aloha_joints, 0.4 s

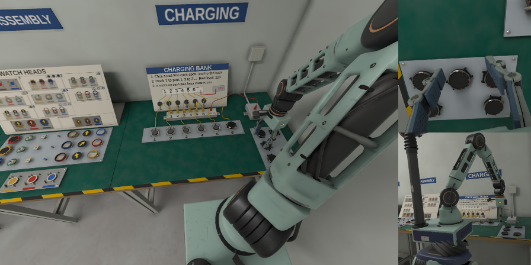R joints 54 26 24 121 -17 36 -120, 372 -224 66, 0 0 -100, 98 21 0, 74. Torso joints 323. Base. Camera -6 127 651, 60 -7 -79, -11 -99 0
[0.948, 0.454, 0.426, 2.106, -0.303, 0.637, -2.099, 0.53, 0.323, 0.000, 0.000, 0.000]

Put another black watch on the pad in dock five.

[1.104, 0.492, 0.507, 2.069, -0.382, 0.664, -2.522, 0.53, 0.323, 0.000, 0.000, 0.000]
